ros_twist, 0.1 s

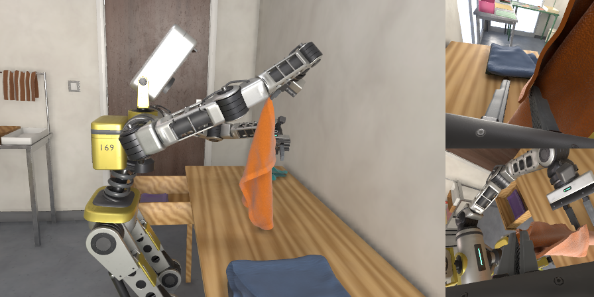R 477 -70 1266, -35 66 -67, 80 -16 -58, 3. L 522 -63 1049, -16 -93 -34, -98 18 -1, 29. Base. Camera 171 -1209 1363, 13 96 -24, 99 -12 5

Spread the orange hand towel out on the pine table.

right_twist: {linear: {x: 0.000, y: 0.000, z: 0.000}, angular: {x: 0.00, y: 0.00, z: 0.00}}
right_gripper: {position: 0.000}
left_twist: {linear: {x: 0.000, y: 0.000, z: 0.000}, angular: {x: 0.00, y: 0.00, z: 0.00}}
left_gripper: {position: 0.029}
cmd_vel: {linear: {x: 0.000, y: 0.000}, angular: {z: 0.00}}
